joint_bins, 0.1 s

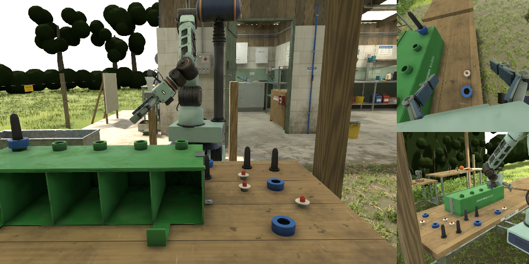R joints 4 3 14 133 -66 57 -55, 422 -147 191, 26 -72 -65, -94 -34 0, 138. Torso joints 248. Base. Camera 1346 255 350, -96 -16 -21, -16 99 -1

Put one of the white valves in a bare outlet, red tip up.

128 128 128 129 127 128 129 255 128 128 128 128
